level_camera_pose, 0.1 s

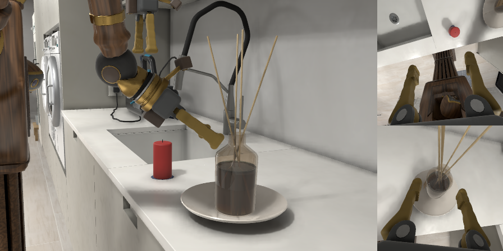R 38 142 698, 78 60 16, 20 0 -98, 78. L -114 -21 988, 0 100 0, 41 0 -91, 100. Camera 303, 0 18 98, 100 -1 0
R509536424578560516520500402078 L471495497500600500541500409100

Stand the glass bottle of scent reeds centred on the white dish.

R505536423578560516520500402078 L472495497500600500541500409100
